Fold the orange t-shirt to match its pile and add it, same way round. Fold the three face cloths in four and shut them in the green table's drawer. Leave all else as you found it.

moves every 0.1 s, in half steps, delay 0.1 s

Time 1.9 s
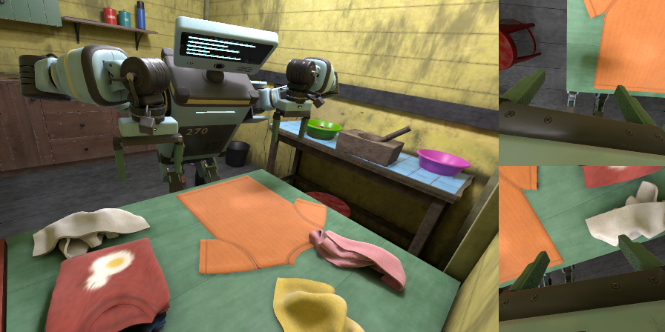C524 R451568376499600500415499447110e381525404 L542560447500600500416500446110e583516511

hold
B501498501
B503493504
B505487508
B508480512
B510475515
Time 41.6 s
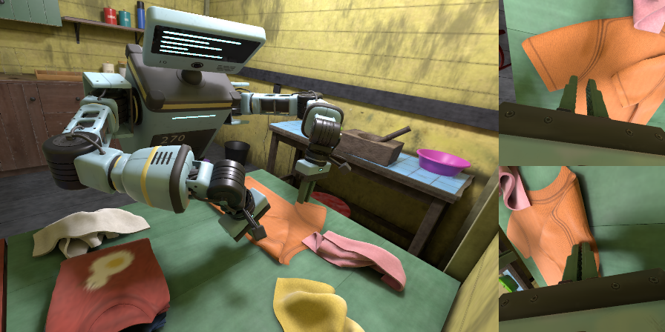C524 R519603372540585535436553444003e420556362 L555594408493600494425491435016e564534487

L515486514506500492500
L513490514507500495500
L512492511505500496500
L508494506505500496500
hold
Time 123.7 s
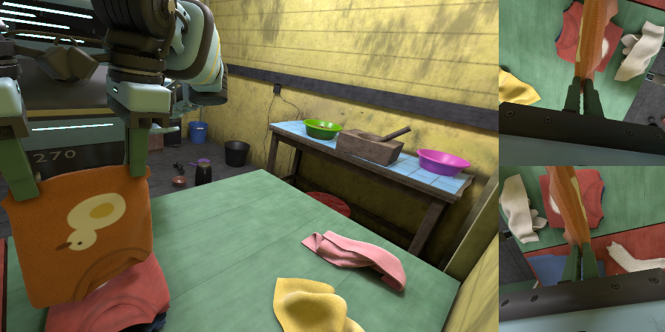C524 R441543310505600505565500424005e366517311 L465543330495600496435500576007e478516404

R509500491 L510500489
R512500486496504498500 L515500483496504498500
R516502481494506495500 L518502478496506496500
R520502479492508494500 L522502473494506495500
R521504475492508494500 L524502470491506496500
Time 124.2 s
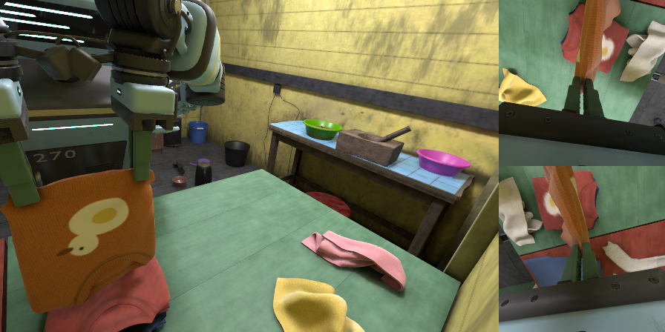C524 R443543307507600502562497422005e368517311 L468543327497600494438503578007e476516402

R521504475492508494500 L524504470491506496500
R521504477492508494500 L523504471492506494500
R519506476492508494500 L521504470492508494500
R517506475492508494500 L521504470492508494500
R517506475492506494500 L521506472491506496500
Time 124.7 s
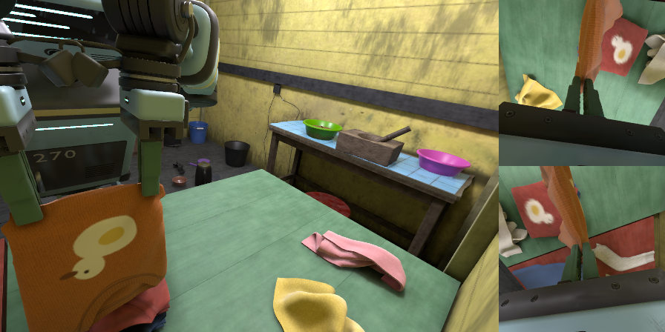C524 R449544301513599494556488418005e370517313 L474544319501599487443511582007e471517398

R516508477491506496500 L518508473491506496500
R516512477493504496500 L519510471492504494500
R513514478494500495500 L516514472494502495500
R513516479494500495500 L514518476493500496500
R511516483495500497500e500502500 L513518479493500496500
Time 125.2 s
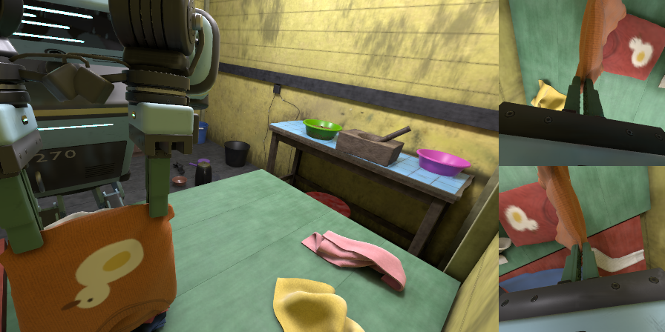C524 R453547294517598487552480417005e372519313 L479547311505598480448519583007e467519394

R508514488496500498500 L512514486495500497500
R506508492 L508510488497500496500
R503504495498500499500 L504506493
L501502498498500499500
hold
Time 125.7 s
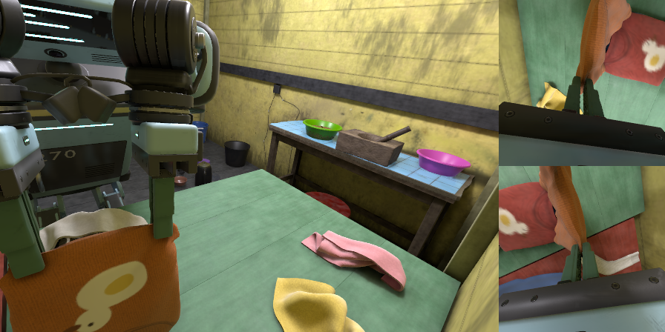C524 R455550291518597484552476418005e373520313 L482550307507597476448524582007e466521393

R500500500
hold
hold
hold
hold
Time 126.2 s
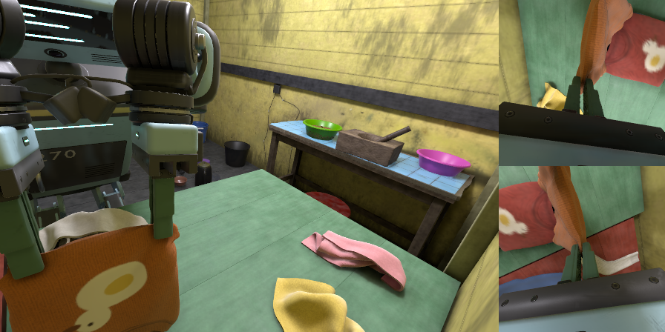C524 R455550291518597483552476418005e372520313 L482550308507597476448524582007e467521393

hold
hold
hold
hold
R500506500 L500506500
R500514500 L500512500
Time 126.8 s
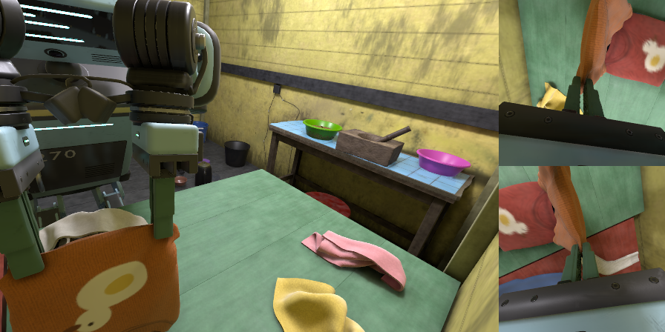C524 R455550291518597483552476418005e372520313 L482550308507597476448524582007e467521393

R500522500 L500520500
R500526500501502498500 L498524499
R500528500 L500524500
R500526500 L499518502e513502506
R500522500 L496514507498500499500
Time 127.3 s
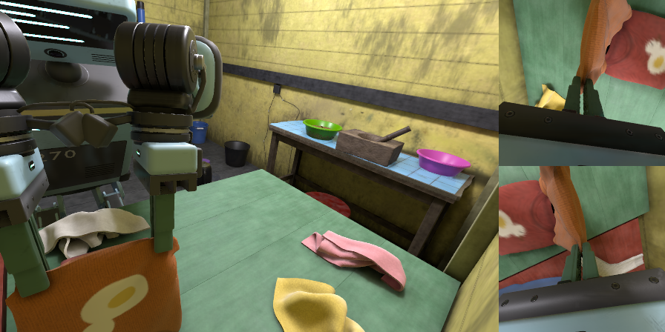C524 R455557291519597484551476418005e371523311 L482556308507597476448524582007e470524395

R497518501498500499500 L491508513496500498500
R494512508496500498500 L489504521495500497500
R490508515496500498500 L484504528495500497500
R486506524495500497500 L483504530496500498500
R481506529495502497500e472492488 L484506528496500498500
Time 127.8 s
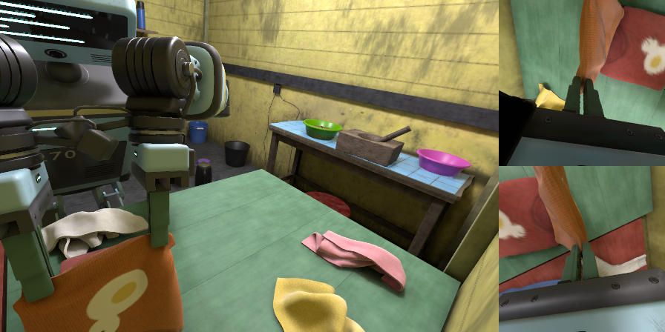C524 R454561293520596481551473418005e368525308 L478559313509596472449528581007e480524402

R482506527496502498500 L486506524495500497500
R483504525496500498500 L486508524496500496500
R483508525495500497500 L487510522496500496500
R484508523493500496500 L487512522495502497500
R485508521493500496500 L487512522495502497500
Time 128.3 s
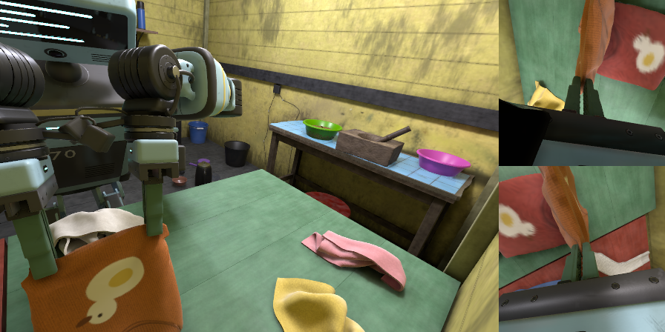C524 R449563301523594476550467420005e360525305 L474561320512594467450535579007e489525410

R487510522496500496500 L487512521493500496500
R485510521496500496500 L487512521493500496500
R485512521495500497500 L487514521496500496500e513494522
R487512522493500496500 L487514521496500496500e513498520
R487512522493500496500 L487514521495500497500e513504518
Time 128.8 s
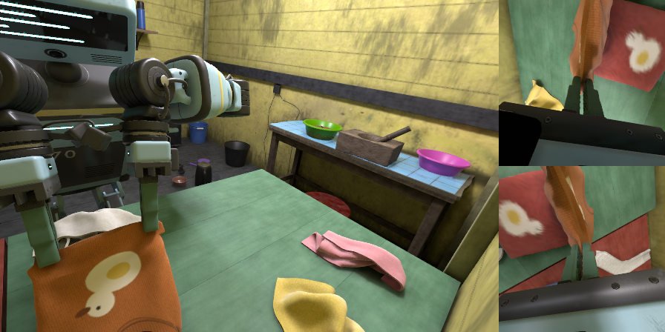C524 R445566307527592471549461422005e357525303 L471565325515591462452540578007e492525415

R487514521495500497500 L489516521495500497500
R487516521495500497500 L488516519496500496500
R486516520493500496500e490498497 L488518519496500496500
R486516520493500496500e490498497 L488518519495500497500
R486516520495500497500e490498497 L490518520493500496500
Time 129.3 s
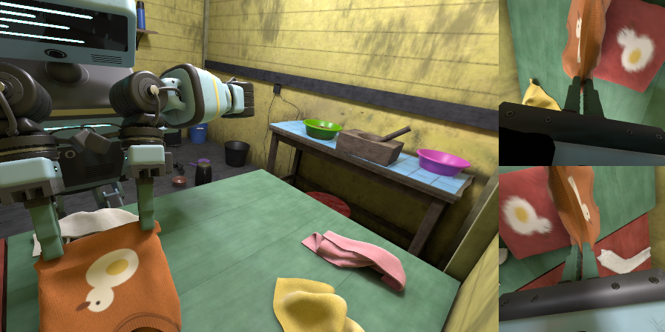C524 R442570313530589466547455424005e354526302 L467569330518589457453546575007e496527420

R487518521495500497500e496502498 L488518519493500496500
R488518519494502495500 L488518519494500495500
R487518518494502495500 L489518517496500496500
R487518518493500496500 L489520517495500497500
R488518519493500496500 L489518517493500496500
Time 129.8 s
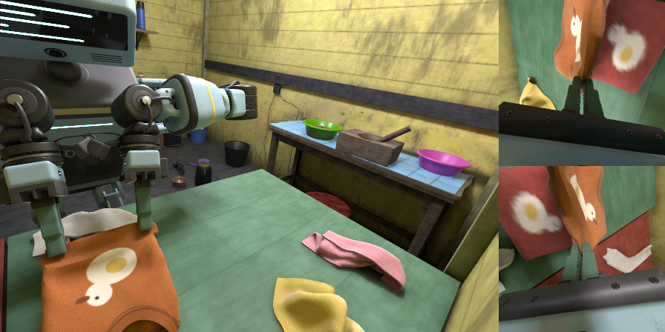C524 R438575319534585460545448427005e352527302 L464575336522585452455553572007e499529424

R488518519493500496500 L491518518494500495500
R489520517493500496500 L491520518496500496500
R489520517493500496500 L489520517495500497500
R489520517493500496500 L489520517493498496500
R488520519493500496500 L489520517494498495500
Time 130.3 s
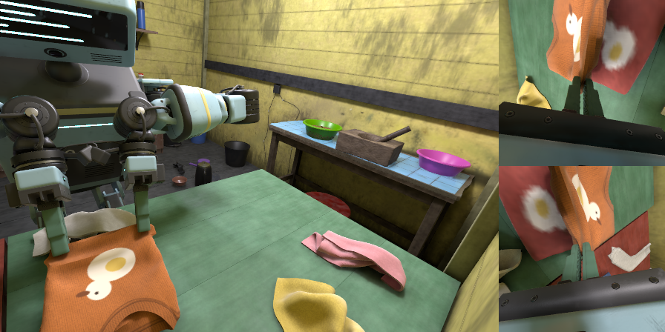C524 R435579323537581455543442431005e353528302 L461579340524581447457558569007e500531425

R487520518493500496500 L492520516494500495500
R489520517494500495500 L492522516493500496500
R489522517494500495500 L489522517493500496500
R487522516493500496500 L489522517494500495500
R488520514493500496500e513502504 L490522515494500495500
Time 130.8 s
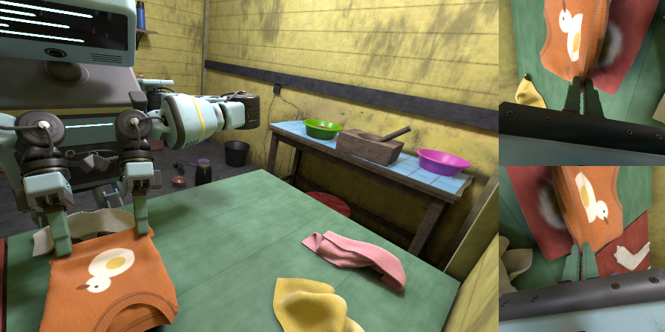C524 R432586329541576450540435435005e356532302 L458586345528576442459564565007e501535426

R490522515493502496500 L490520515493500496500
R490522515493502496500 L492520516493500496500
R491520513493500496500 L493520514496500496500
R492518512495500497500 L492518512496500496500
R493514510496500498500 L494514508
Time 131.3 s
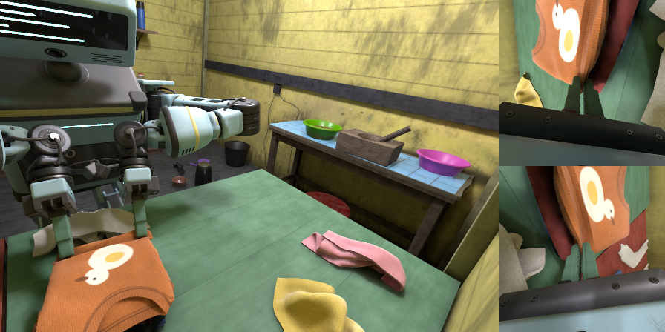C524 R429591332543571445538430439005e360534303 L456591349531572437462570561007e502540426

R496510507 L496510507498500499500e497504496
R498508504498500499500 L498506504498500499500e502496501
R497506501500500500500
hold
hold
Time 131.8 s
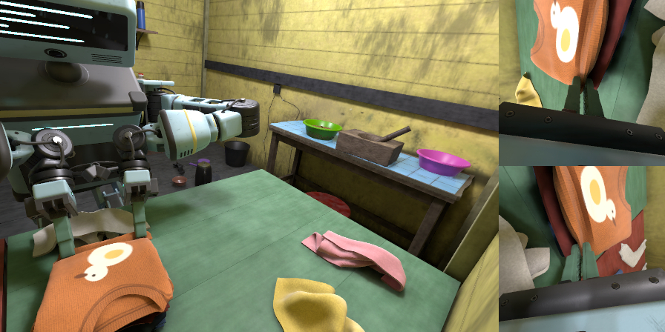C524 R429592333545569443536428441005e361535303 L455592350532570436463571559007e501540426

hold
R496502504 L498498504
R495498506501500503510 L497496505502500501505
R495496506501500503504 L497494505
R495496506502500501506 L498492504500500500504
L499494502
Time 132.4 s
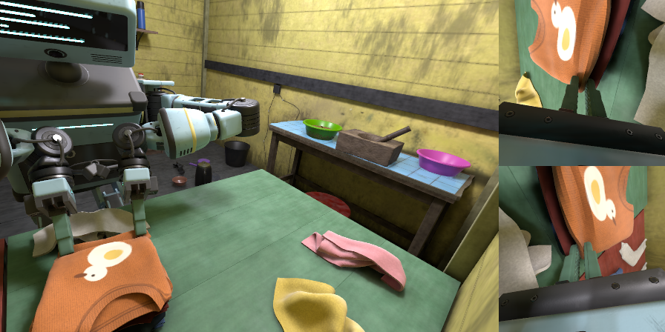C524 R428591334544570444537429440009e361534303 L454591351532570436463571560016e501539426

L499498502
hold
R502498501500500500503
R499496502 L499498502
R497494505 L497494505500500500503
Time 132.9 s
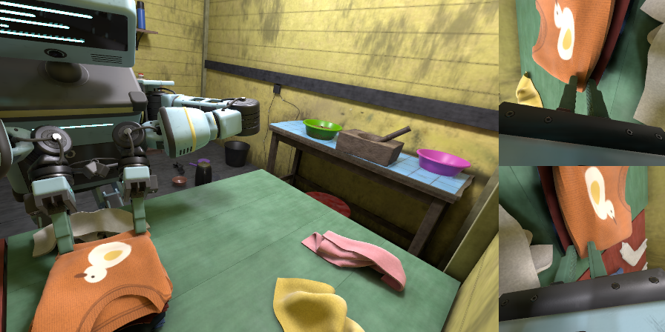C524 R428591335544570444537429440019e361534303 L454591351532570436463571560016e501539426

R494492508 L494490508
R491488513 L492488512
R490486515 L490488515
R490486515 L489486517
R492490512 L493488514
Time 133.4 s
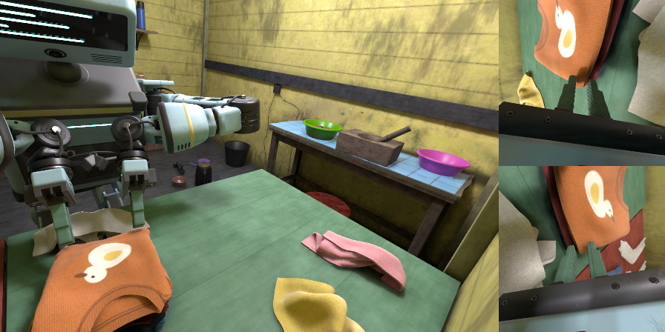C524 R426588338544570444537429440019e362533304 L452588354532570436463571560019e501537426

R495492511 L494492508
L498496504
L499498502
hold
hold
R494494499503500504503 L503494504504500502503
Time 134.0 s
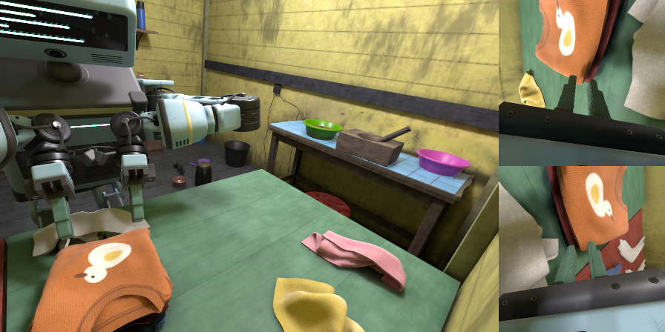C524 R425586339544570444537429440019e363532304 L451586356532570436462571560019e501536426

R489488499508500506505e479482494 L506488510509500504505
R484480496512500508500e467480490 L510482516512500508500
R479476494515500510503 L513478522515500510508
R475474492519500512500 L516474526519500512500
R471474490520500514503 L518474527521500513508
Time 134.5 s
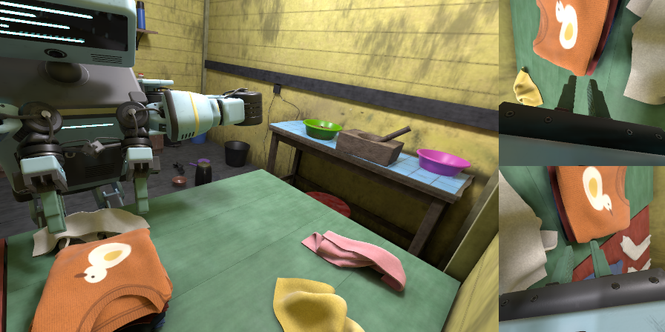C524 R420582338539578452542438433027e354528302 L454582360527578444458562567027e504532434

R470476489521500515500 L522478527522500513500
R470480487522500513500 L524482528522500513500
R470484485521500513500 L524484528522500513500e506484537
R468486484521500513504 L524484528522500513504e505486534
R466486483522500513500 L527486527522500513500
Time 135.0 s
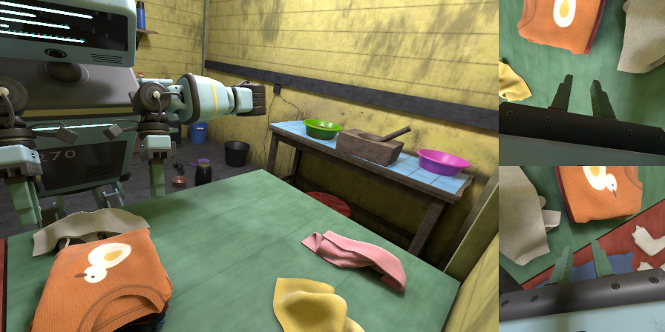C524 R412576335528591469549459423034e339528299 L460576368516591462451541577033e506528444

R469488482522500513500 L527488527521500513500
R470492483521500513500 L524492523519500512500
R472496484516500513500 L523496521517500511500
R479498487512500508500 L519498516513500509500
R487498491508500506503 L514500512511500505503
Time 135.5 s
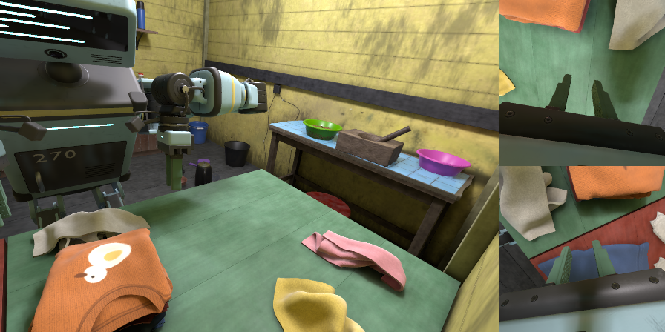C524 R404574331518597485552478417034e330530298 L466574374506597477448522583033e507529449

R492500494 L506500505505500503500
R496500498502500501500
Re497496501
L500500500
hold
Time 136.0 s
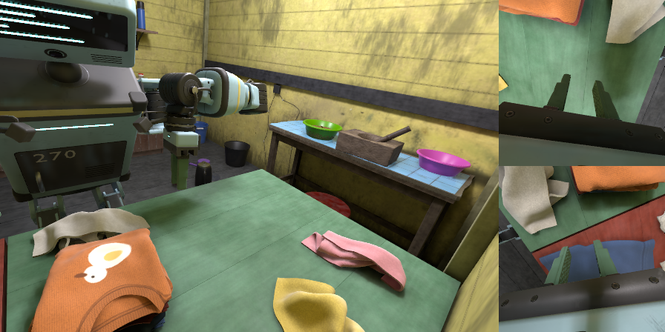C524 R402574330515598490553483417037e327531298 L468574375503598482448517583036e507529450

hold
hold
R500506509501500503500 L489504499502498501500
R497510519503500504500 L478508500504496500500
R497518528504500506500 L464516500506494501500
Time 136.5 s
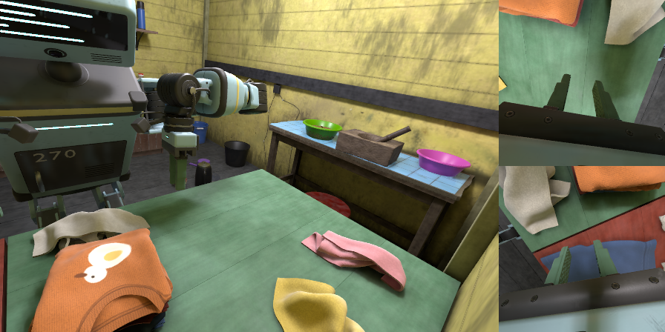C524 R402574331514599490553484417037e328530298 L466574375503599483447516583036e507529449

R496524536505500507500 L453520499508492502500
R496532540506500510500 L449528499510492503500
R496538540506500510500 L449536499512490504500
R498542539508500511500e535508502 L452540498512490504500
R499542533508500511500 L458542499512490504500e485506454
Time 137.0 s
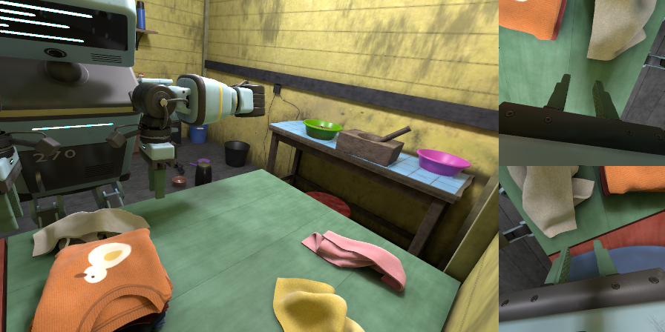C524 R401583341506600495554493416037e335533298 L454582375502600492440507580036e505529438

R500544527507500508500 L466544501512490504500
R503546521505500507500 L473546500510492503500
R504544515 L480548499
R502540510 L486544497
R501534507 L489536499
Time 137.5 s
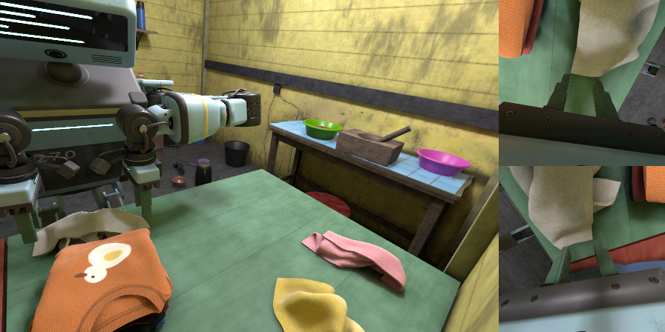C524 R402596347499600500554500416037e343539298 L446595375500600500435500576036e502535427

R502524505 L496526500
R501512503 L499514502
L499504502
hold
hold
R500504500 L500504500
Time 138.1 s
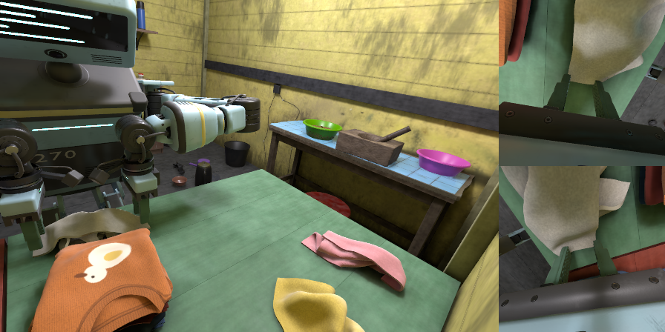C524 R402599348499600500554500416037e344541297 L445599375500600500435500576036e502537427

R500512500 L501512498
R502518501 L501518498
R502518501 L500520500
R502518501 L500520500500498500500
R501520503 L500520500
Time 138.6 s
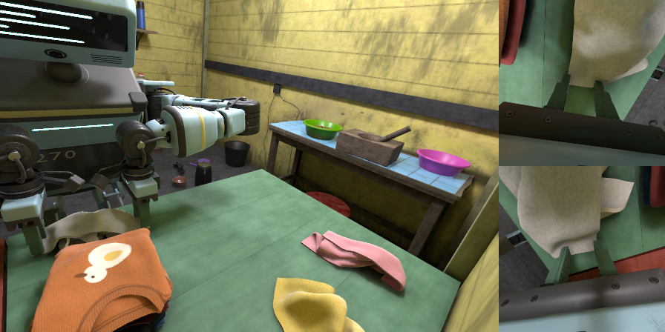C524 R402602348500600500554500416037e344543297 L445602375500600500435500576036e502539426

R501518503500500500497 L500516500
R502514501 L500512500500500500497
R503510499 L500510500500500500490
R503506499 L500508500500500500504
L503506499500500500509
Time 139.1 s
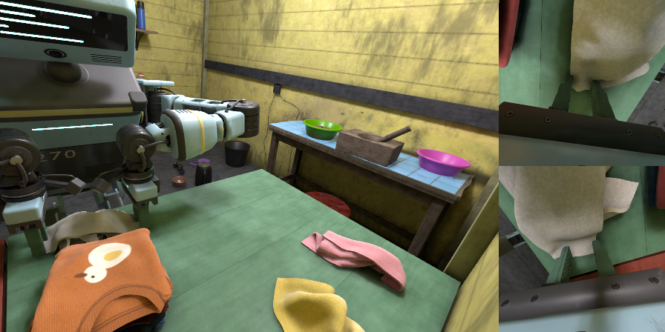C524 R402604349499600500554501416034e345544297 L445604375500600500435501576027e502540426

hold
R500506500498500499503 L500506500
R503504499
R500504500500500500493 L500504500500500500494
hold
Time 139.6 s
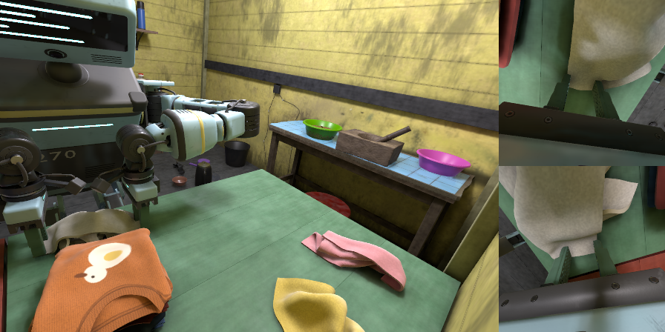C524 R402603349499600500554500416037e345544297 L445604375500600500435500576036e502540426

R500506500 L502506501
hold
R500504500498500499497 L499506502500500500497
R500506500
R500506500
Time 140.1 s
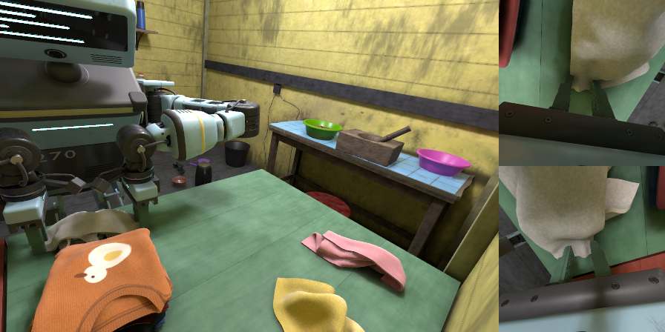C524 R402603349500600500554500416027e345544297 L445604375500600499435501576027e502540426

hold
R500506500500500500496 L499504502503500499495
hold
R500504500 L499506502500500500500
hold
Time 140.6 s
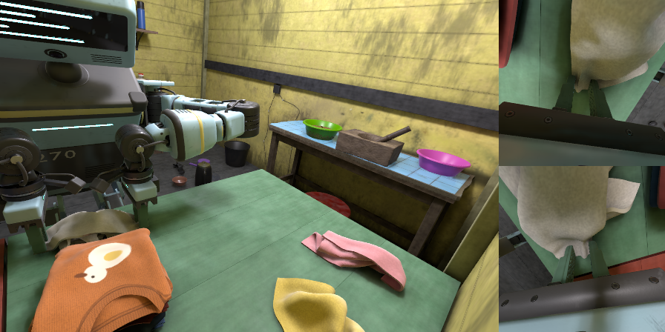C524 R402603349500600500554501416023e345544297 L444604375500600500435500576022e502540426

R500506500498500499496 L501506503500500500497
hold
L499506502
hold
R498504499500500500496 L499506502502500501495
R497504501
